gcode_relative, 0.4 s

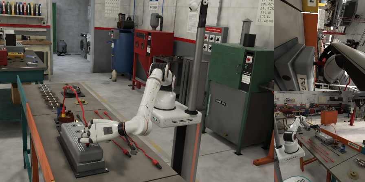R 721 372 1010, 32 -80 -50, 94 24 22, 4, tips 17 48 153, 26 82 156, 9 64 89, -15 61 79, -31 60 72. Base. Camera 1074 1602 1622, -43 -86 -26, -90 43 6

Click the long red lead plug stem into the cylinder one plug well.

G91 G1 X0.2 Y0.0 Z-6.1 A0.0 B0.0 C0.0 S0.0
